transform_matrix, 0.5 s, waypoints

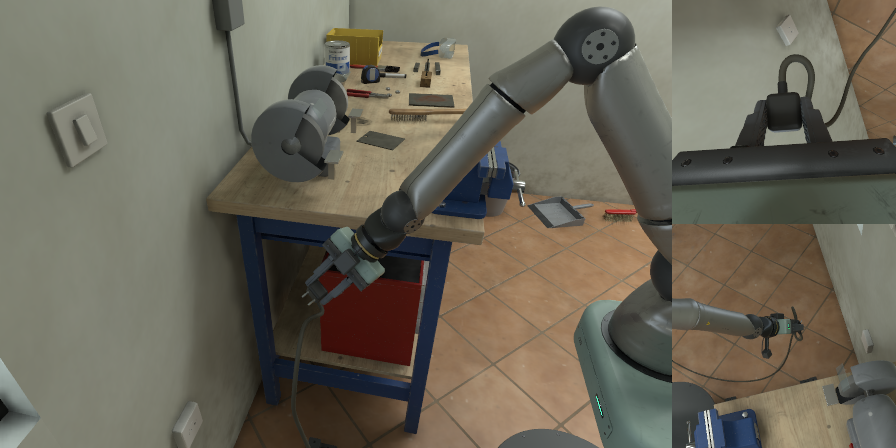R 634 14 869, 63 22 -74, -75 43 -51, 35. Base. Camera 468 617 1460, 18 -80 -57, -98 -21 0
matrix: -0.202 -0.746 0.635 0.634 -0.876 0.428 0.223 0.014 -0.438 -0.511 -0.740 0.869; gripper: 0.035
base: 0.000 0.000 0.000

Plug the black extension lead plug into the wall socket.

matrix: -0.524 -0.504 0.687 0.625 -0.499 0.835 0.232 0.074 -0.690 -0.221 -0.689 0.737; gripper: 0.025
